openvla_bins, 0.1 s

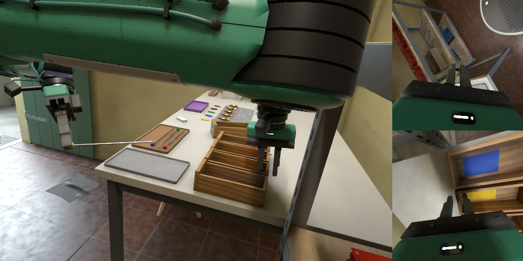R 185 101 640, 2 95 32, -95 -8 31, 24. L -294 29 567, 28 93 -24, -29 32 90, 11. Camera 358, 9 -93 -36

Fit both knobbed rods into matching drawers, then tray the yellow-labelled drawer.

128 129 128 128 128 128 54 128 128 128 128 128 128 1
